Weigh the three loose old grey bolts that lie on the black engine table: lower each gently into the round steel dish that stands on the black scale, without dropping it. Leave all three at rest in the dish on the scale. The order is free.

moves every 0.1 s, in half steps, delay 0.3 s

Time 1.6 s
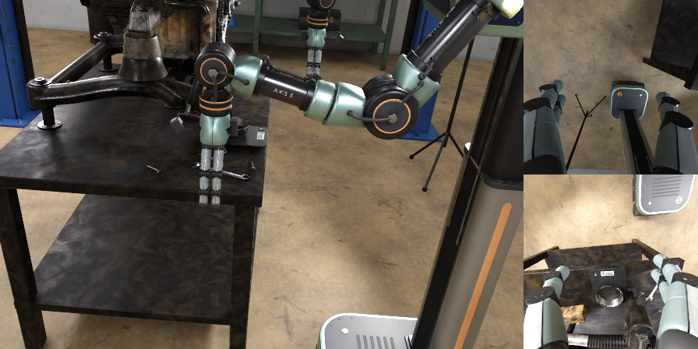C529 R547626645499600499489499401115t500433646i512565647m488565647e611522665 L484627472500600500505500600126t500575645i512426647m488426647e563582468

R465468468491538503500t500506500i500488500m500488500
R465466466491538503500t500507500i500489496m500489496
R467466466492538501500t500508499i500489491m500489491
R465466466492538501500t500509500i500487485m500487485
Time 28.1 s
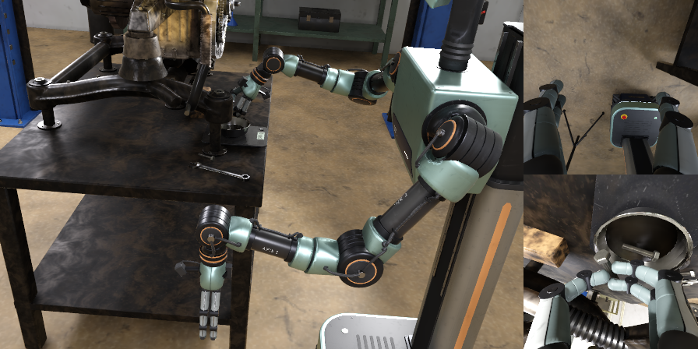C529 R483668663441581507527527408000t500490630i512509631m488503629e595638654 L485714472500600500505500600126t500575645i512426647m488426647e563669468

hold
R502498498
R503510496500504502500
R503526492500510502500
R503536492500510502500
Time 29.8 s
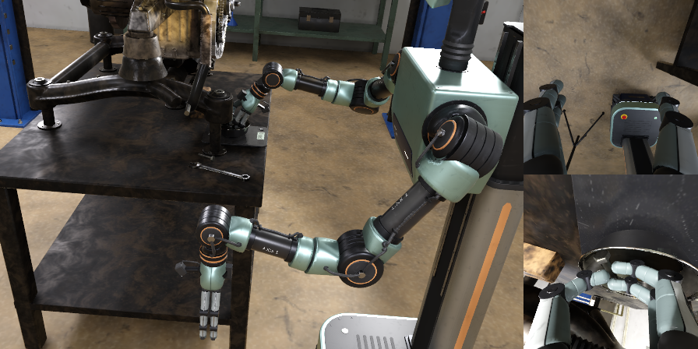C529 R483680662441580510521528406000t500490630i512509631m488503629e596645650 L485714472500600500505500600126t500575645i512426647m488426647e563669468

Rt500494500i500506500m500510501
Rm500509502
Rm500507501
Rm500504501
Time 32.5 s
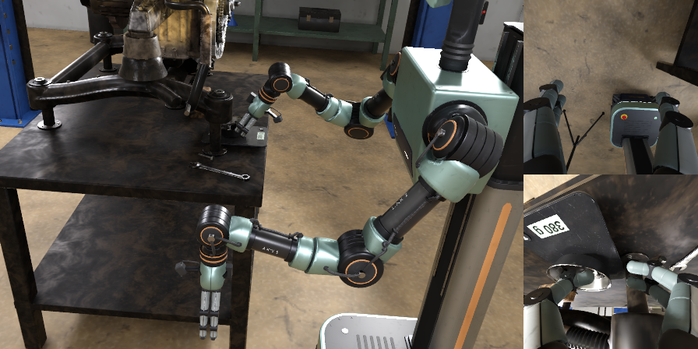C529 R495674633456587523464506407041t500470630i512528630m488528630e590660635 L485714472500600500505500600126t500575645i512426647m488426647e563669468

R467500464487536504500
R467498466489538504500
R467498468489538504500
R465498470491538505500
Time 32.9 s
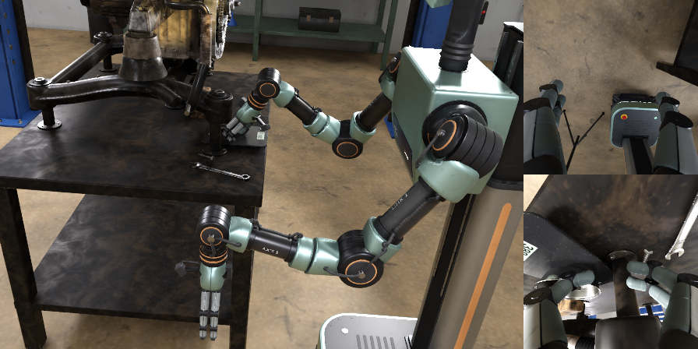C529 R488675624460588525440496420041t500470630i512528630m488528630e579667615 L485714472500600500505500600126t500575645i512426647m488426647e563669468

R464498472491538505500
R462500471491538505500
R464504474493534507500
R467506476495530507500
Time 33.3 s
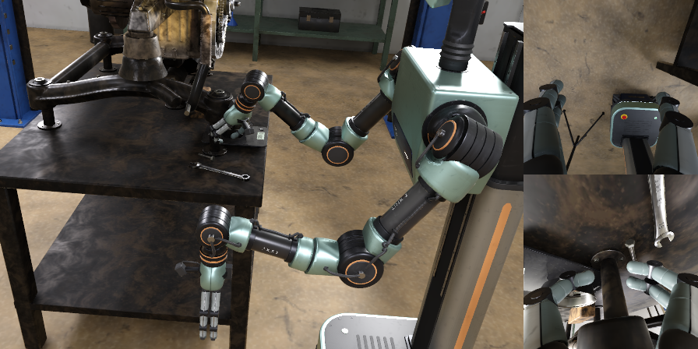C529 R481675618465589529421489439041t500470630i512528630m488528630e569667601 L485714472500600500505500600126t500575645i512426647m488426647e563669468

R474508484495524505500
R480510488495518503500
R487510494498512502500
R494506497500506502500
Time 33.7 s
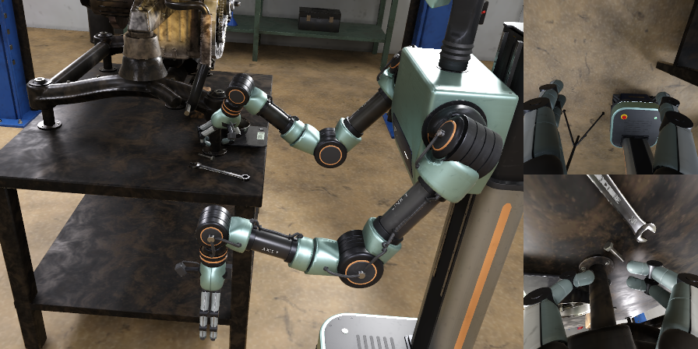C529 R473676613469589532410483460041t500470630i512528630m488528630e562664592 L485714472500600500505500600126t500575645i512426647m488426647e563669468

hold
hold
hold
hold
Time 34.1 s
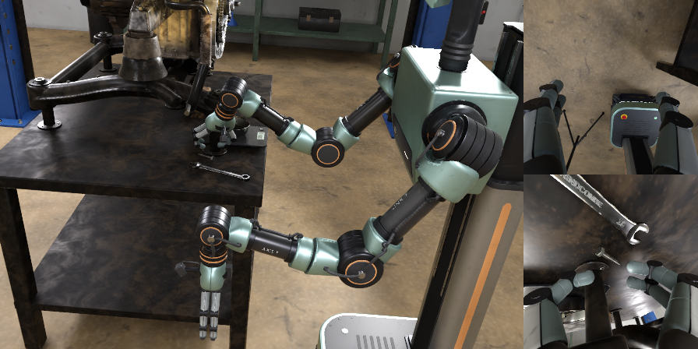C529 R471679612470589534407481468041t500470630i512528630m488528630e559662589 L485714472500600500505500600126t500575645i512426647m488426647e563669468

hold
R502498502
hold
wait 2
R495516507500502500500
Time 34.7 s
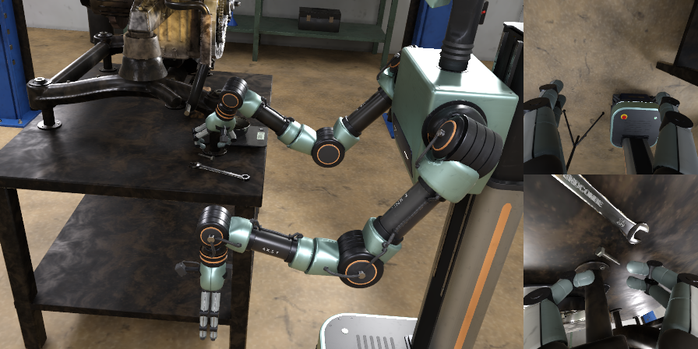C529 R471679612470589533407481467041t500470630i512528630m488528630e559662589 L485714472500600500505500600126t500575645i512426647m488426647e563669468

R488534512500506500500
R485542516500506500500
R486536514500506500500
R490526509
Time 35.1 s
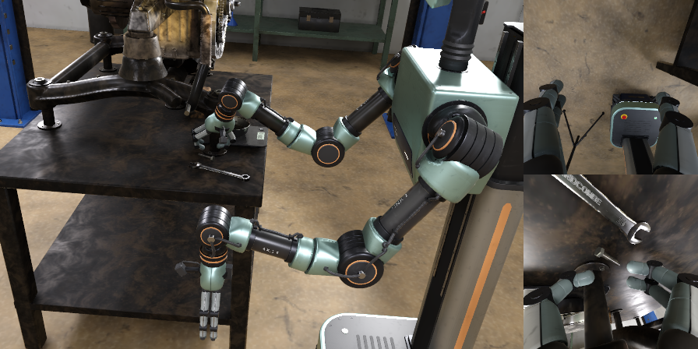C529 R470681613470589534407481468041t500470630i512528630m488528630e559662590 L485714472500600500505500600126t500575645i512426647m488426647e563669468

R498516502
R502510500
R502506500t500505500i500496500m500496500
R502504500t500506500i500495500m500495500
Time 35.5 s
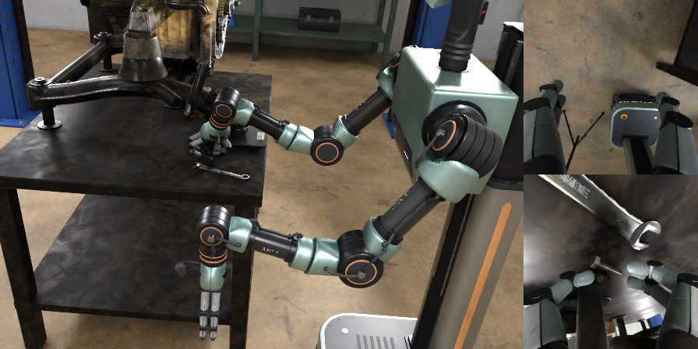C529 R467688616472589535406481472041t500470630i512528630m488528630e559662591 L485714472500600500505500600126t500575645i512426647m488426647e563669468

Rm500495500
Rt500503500i500495500m500495500
R502498500i500495500m500495500
R504500503t500502500i500495500m500495500
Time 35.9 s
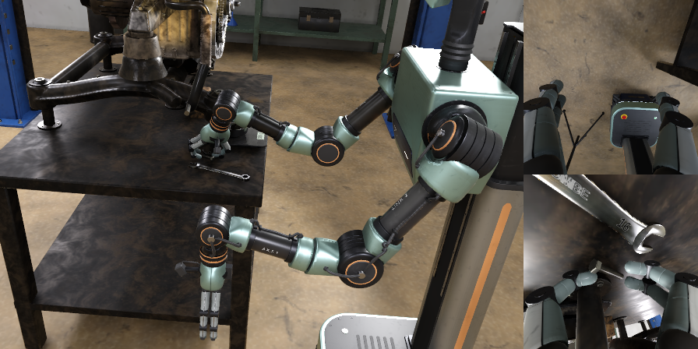C529 R467690616472589535406481471033t500475630i512525630m488525630e559662591 L485714472500600500505500600126t500575645i512426647m488426647e563669468

Rt500503500i500495500m500495500
Rt500504500i500495500m500495500
R502498500i500495500m500495500
Rt500504499i500495500m500495500
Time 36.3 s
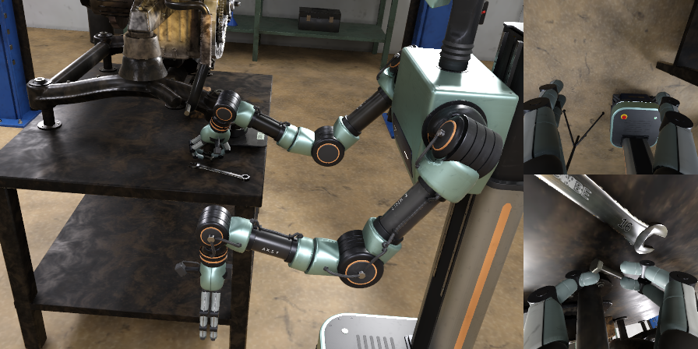C529 R467690616472589535406481471025t500477630i512519630m488519630e559662591 L485714472500600500505500600126t500575645i512426647m488426647e563669468

R504500503t500504499i500495500m500495500
R504502503t500504500i500495500m500495500
R504504503t500504500i500495500m500495500
R502502500t500504500i500495500m500495500
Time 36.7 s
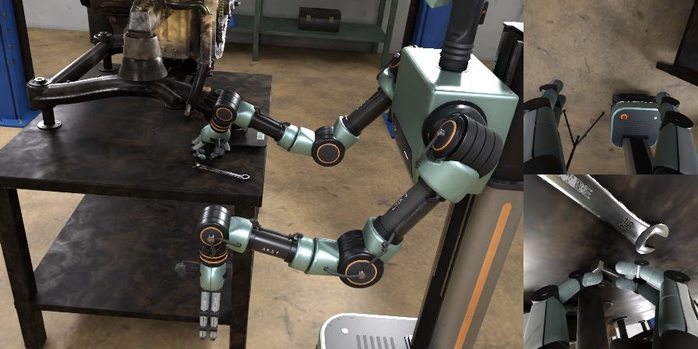C529 R467690616472589535406481471015t500482629i512514630m488513630e560662591 L485714472500600500505500600126t500575645i512426647m488426647e563669468

Rt500504500i500495500m500496500
Rt500499500i500499500m500496501
Rt500501499i500499499m500501500
Rt500503497i500497498m500500499
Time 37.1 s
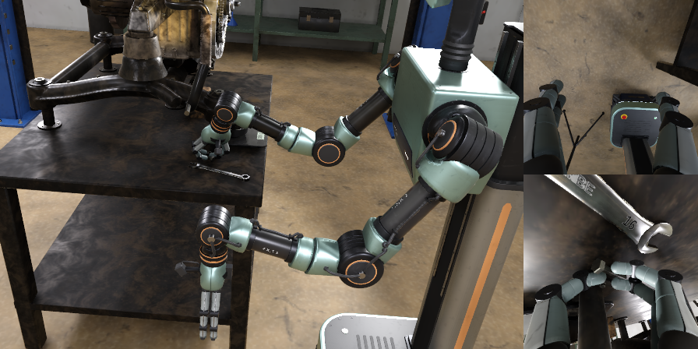C529 R468691617471589535406481471005t500486630i512509631m488508630e560663592 L485714472500600500505500600126t500575645i512426647m488426647e563669468

R502496498t500505497i500496498m500500499
R502488498i500496498
R505476495t500503499i500495498m500499500
R510464491498500502500t500501500i500496498
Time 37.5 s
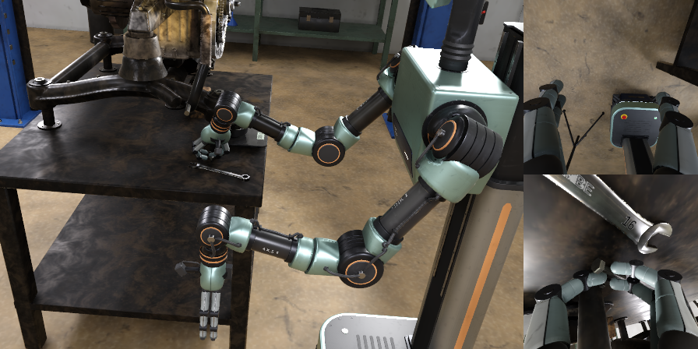C529 R467691617472589535406481471003t500487629i512508630m488506629e560663592 L485714472500600500505500600126t500575645i512426647m488426647e563669468

R519458481493498503500t500500501
R535458473489496506500i500497498
R561466476482498509500t500501500
R587474488478500511500t500502499i500497498
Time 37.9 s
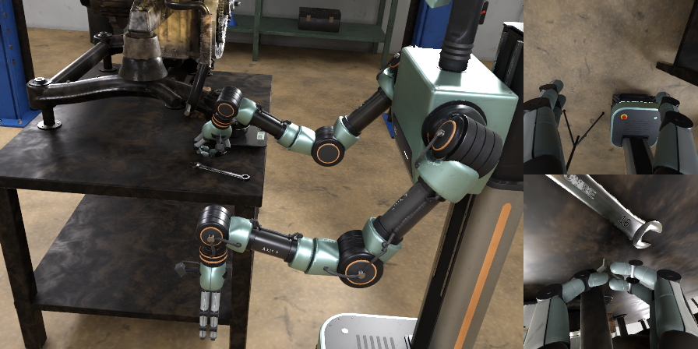C529 R469686615471590534406480472001t500488628i512508631m488505629e560662591 L485714472500600500505500600126t500575645i512426647m488426647e563669468

R599486513478500509500t500503499i500496498m500499500
R602492533481502507500
R590492554483504503500t500504499i500495498
R575488563486504498500t500504498i500495497m500499499
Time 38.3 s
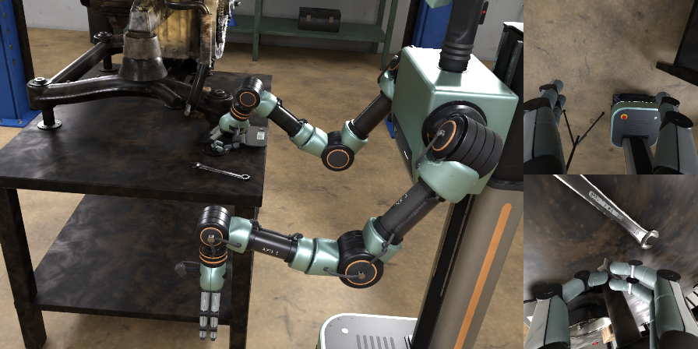C529 R482680611464591522408471473001t500488629i512507631m488505629e568668595 L485714472500600500505500600126t500575645i512426647m488426647e563669468

R556480574487502496500i500494497
R539472582485502493500i500494496m500499499
R522462589481502491500t500504498i500493496m500498500
R498454595478500488500
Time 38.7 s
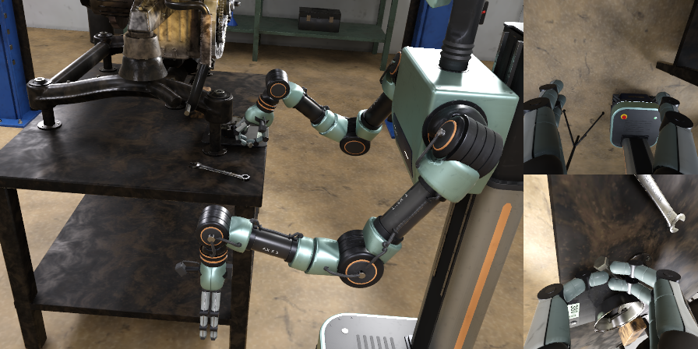C529 R499678622463592513408467478000t500488629i512507631m488504629e586667621 L485714472500600500505500600126t500575645i512426647m488426647e563669468

R474450593474498486500i500494497
R450454581472494487500t500502499i500495497m500501501
R439464563471492489500m500502501
R435482540473492491500
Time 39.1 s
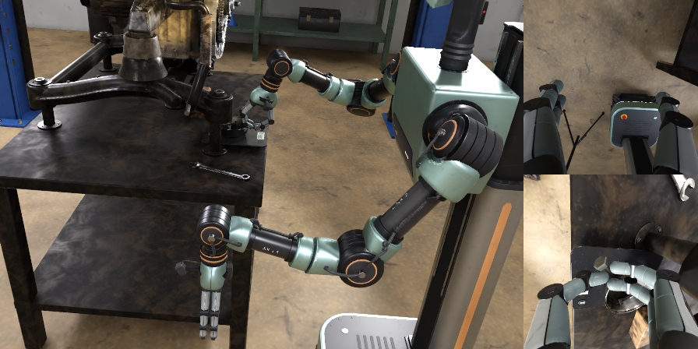C529 R502671640470595501406470483000t500489629i512507631m488502628e593646649 L485714472500600500505500600126t500575645i512426647m488426647e563669468

R438496520475492492500m500501500
R449514502479492494500t500503499i500494497m500499500
R464522494486494498500
R483520493494496499500t500504498i500493496
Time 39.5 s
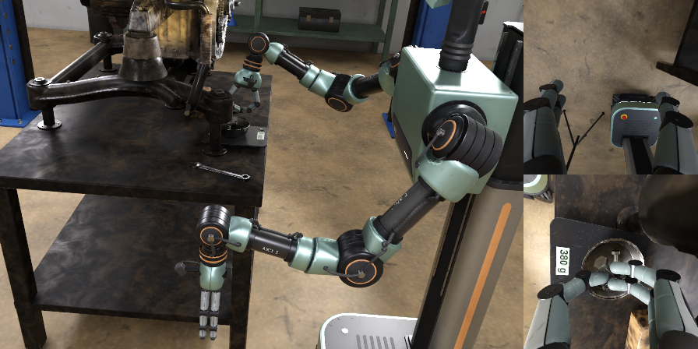C529 R489665652478595479405474484000t500488629i512507631m488503629e576641646 L484714472500600500505500600126t500575645i512426647m488426647e563669468

R495508495i500494496
Rt500502499i500495497m500501501
Rm500502501
hold
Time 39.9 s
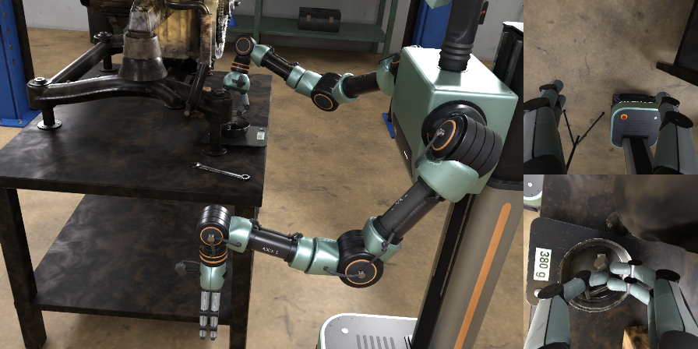C529 R483669651481593469405475482000t500488630i512507631m488502629e564638639 L485714472500600500505500600126t500575645i512426647m488426647e563669468

Rm500501500
Rm500499500
Rt500503498i500494496
R503496496
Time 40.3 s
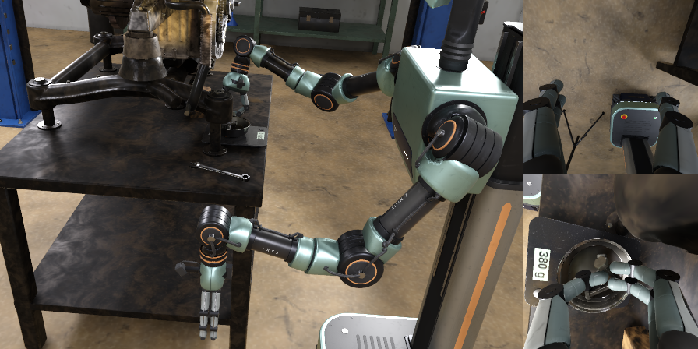C529 R482669651481593469405475482000t500488630i512507631m488503629e564638639 L485714472500600500505500600126t500575645i512426647m488426647e563669468

hold
hold
hold
R504502499498494502500
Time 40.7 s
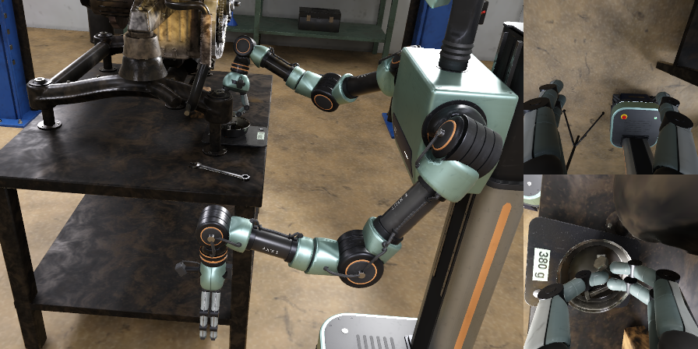C529 R483669651481593469405475482000t500488630i512507631m488502629e564638639 L485714472500600500505500600126t500575645i512426647m488426647e563669468

R504508499495488503500
R504512501495484505500
R502514500495482505500
R502512500495482505500
R502512498495484505500
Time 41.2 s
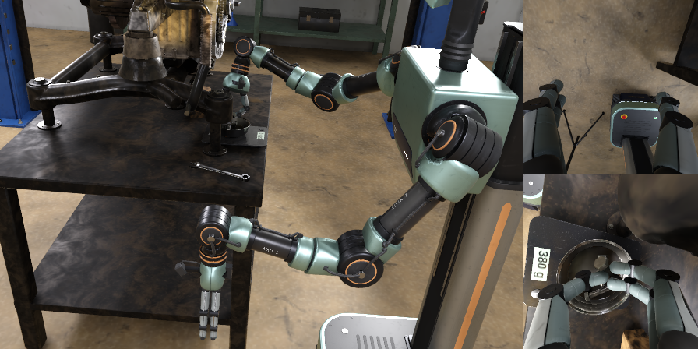C529 R483670651481593467406474479000t500488630i512507631m488502629e564638639 L485714472500600500505500600126t500575645i512426647m488426647e563669468

R504520499497488506500
R504526499
R502524498
R502518498
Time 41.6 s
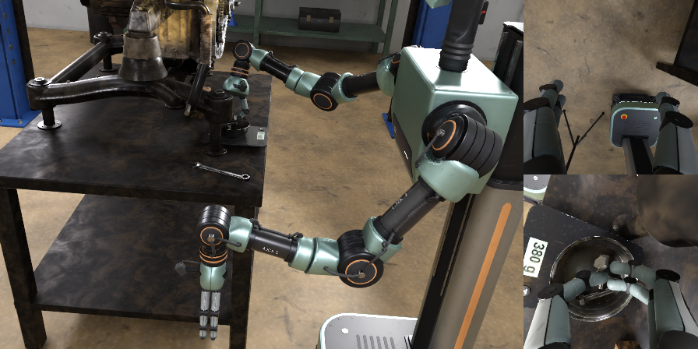C529 R483673651482591461410469469000t500488630i512507631m488502629e563638639 L485714472500600500505500600126t500575645i512426647m488426647e563669468

R502512498
R502506498
hold
Rt500502499i500495497m500501501
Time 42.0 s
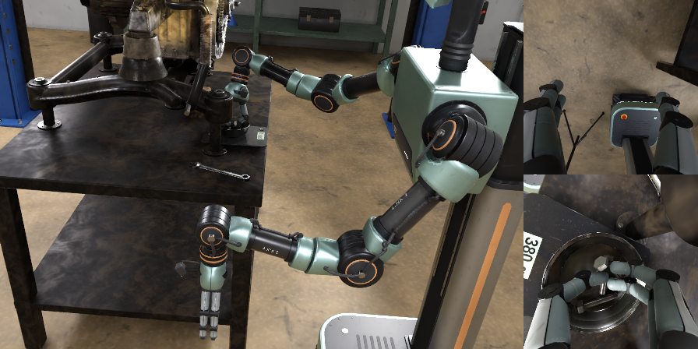C529 R483679651482590460411468467000t500488630i512507631m488502629e564639639 L485714472500600500505500600126t500575645i512426647m488426647e563669468

Rt500501500i500498499
Rt500499500i500501500m500501500
Rt500498500i500502500m500502500
Rt500496500i500504500m500504501
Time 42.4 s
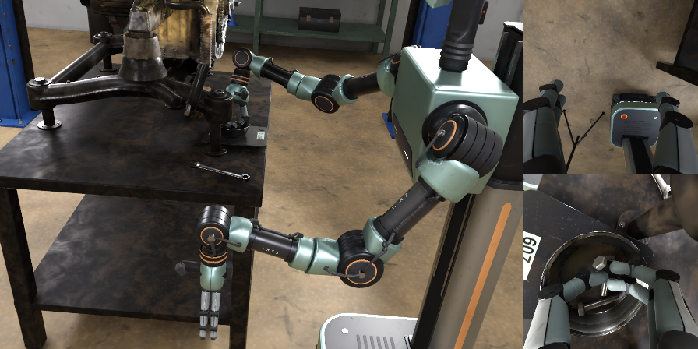C529 R483679651482590461411468467000t500488630i512507631m488502628e564639639 L485714472500600500505500600126t500575645i512426647m488426647e563669468

Rt500495500i500505500m500505501
Rt500494499i500508499m500511501
Rt500498499m500510501
Rm500508501
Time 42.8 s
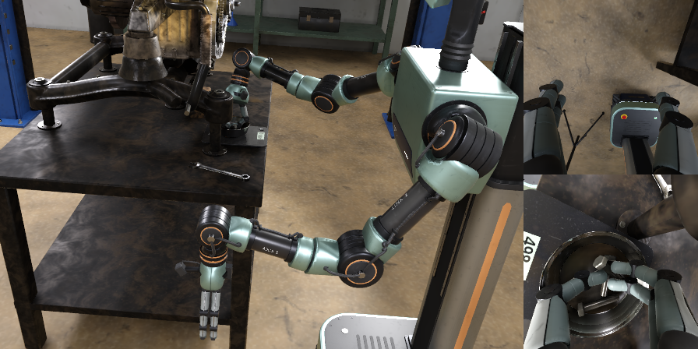C529 R483680651482590461411468467003t500486630i512509631m488504628e564639639 L485714472500600500505500600126t500575645i512426647m488426647e563669468

Rt500501500
hold
hold
Rm500501500
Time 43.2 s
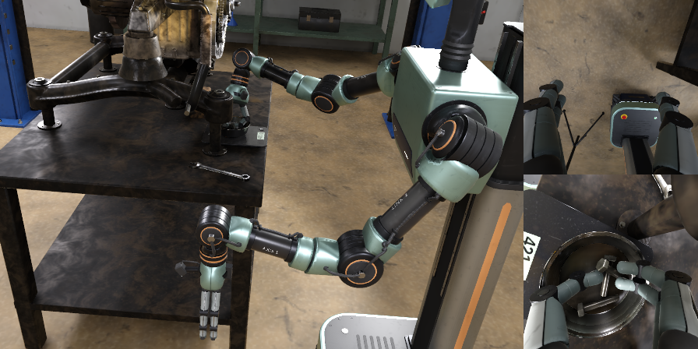C529 R483680651482590461411468467016t500482629i512516630m488514630e564639639 L485714472500600500505500600126t500575645i512426647m488426647e563669468

hold
hold
R502486498
R502474498
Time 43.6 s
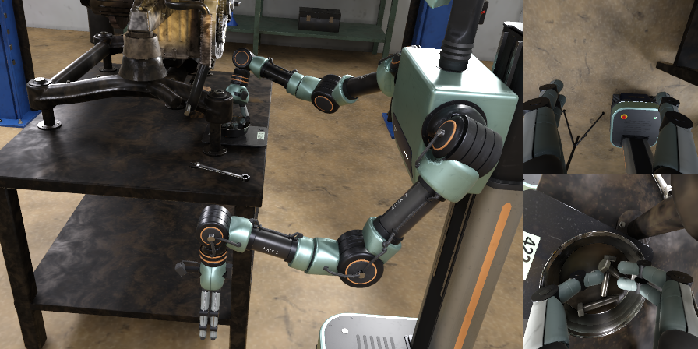C529 R483680651482590461411468467017t500482629i512517630m488516630e564639639 L485714472500600500505500600126t500575645i512426647m488426647e563669468

R502458498
R506448501
R520444515
R538446529500502502500t500496500i500504500m500505500
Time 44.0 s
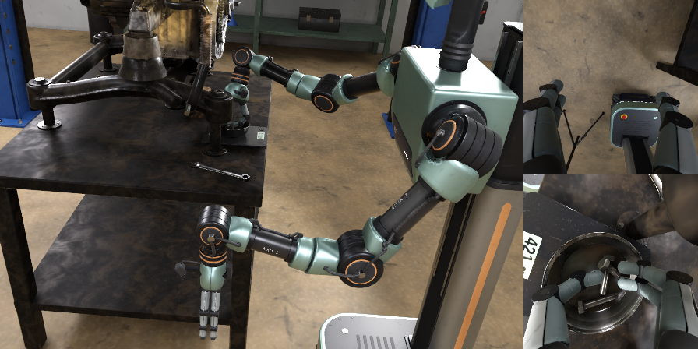C529 R483677651482590461411468467017t500482629i512517630m488516630e564639639 L485714472500600500505500600126t500575645i512426647m488426647e563669468

R557442524499502504500t500493500i500506500m500507500
R572432504499502506500t500494500
R570424469
R564422446498498500500
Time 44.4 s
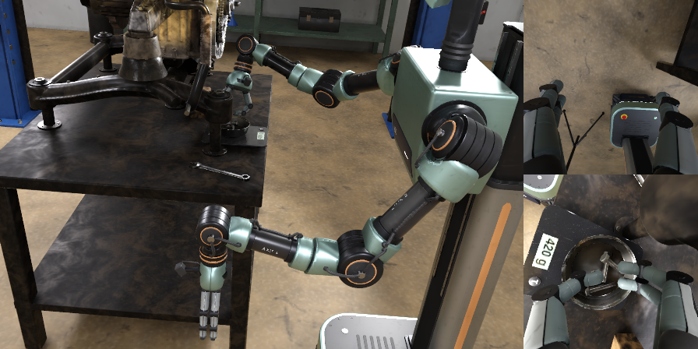C529 R486667654481590461411467467018t500482629i512518630m488517630e566636643 L485714472500600500505500600126t500575645i512426647m488426647e563669468

R558424443499496496500
R556428455
R548440467499498496500
R539452474
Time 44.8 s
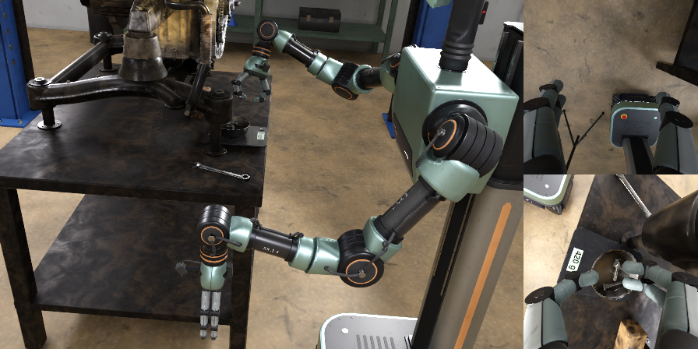C529 R500653650479590461412465467030t500476629i512523631m488523630e583632654 L485714472500600500505500600126t500575645i512426647m488426647e563669468

R523472484498500498500
hold
hold
hold
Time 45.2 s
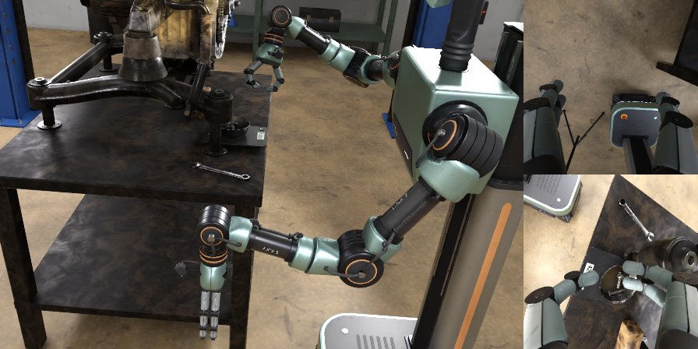C529 R509641643482590461412468466030t500476629i512523631m488523630e591623660 L485714472500600500505500600126t500575645i512426647m488426647e563669468

hold
hold
hold
hold
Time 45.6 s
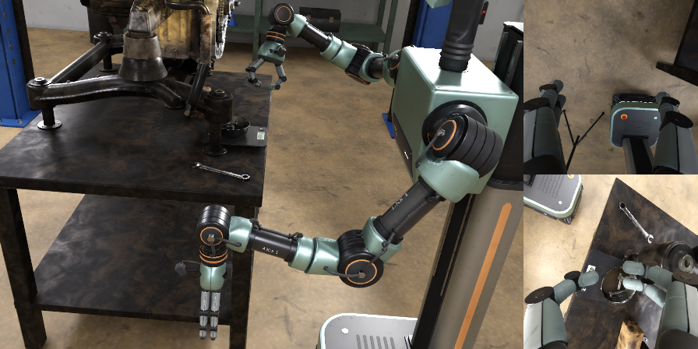C529 R510640642482590461411468466030t500476629i512523631m488523630e592622660 L485714472500600500505500600126t500575645i512426647m488426647e563669468

hold
hold
hold
hold
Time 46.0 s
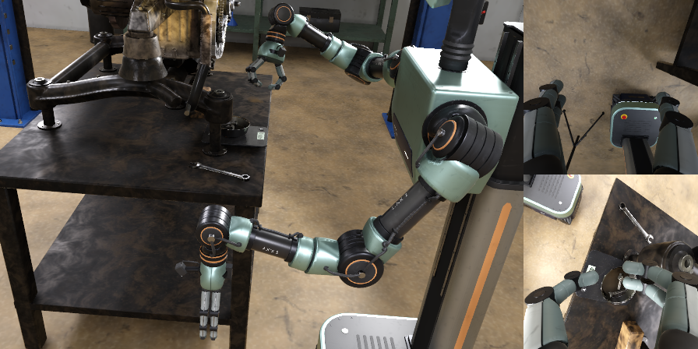C529 R510640642482590461411468466030t500476629i512523631m488523630e592622660 L485714472500600500505500600126t500575645i512426647m488426647e563669468

hold
hold
hold
hold
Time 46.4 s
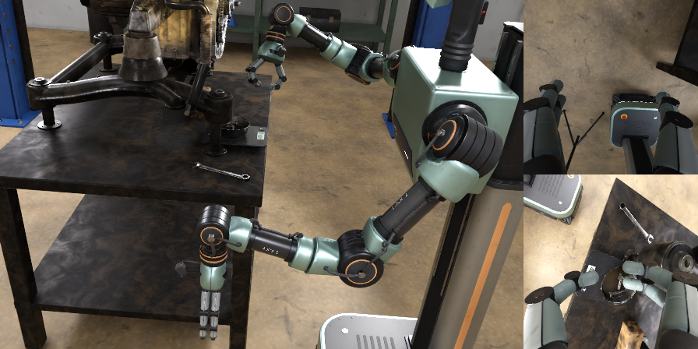C529 R510640642482590461411468466030t500476629i512523631m488523630e592622660 L485714472500600500505500600126t500575645i512426647m488426647e563669468

done
